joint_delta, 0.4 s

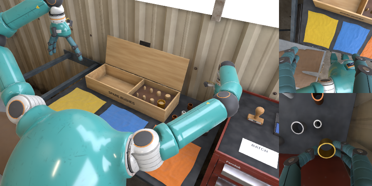R joints 120 73 -97 53 109 -84 10, 635 -444 67, 1 0 -100, 100 -9 1, 33, tips 0 -24 146, 12 25 146, -12 27 147. L joints 167 86 -89 105 -46 115 -28, 364 246 361, 0 0 -100, 0 -100 0, 126, tips 0 75 145, 12 -74 147, -12 -74 147. Torso joints 356. Base. Camera -280 -339 789, 74 27 -62, 36 -93 2

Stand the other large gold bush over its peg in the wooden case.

R546530523634480467509485t500514495i500491497m500487497 B500500500
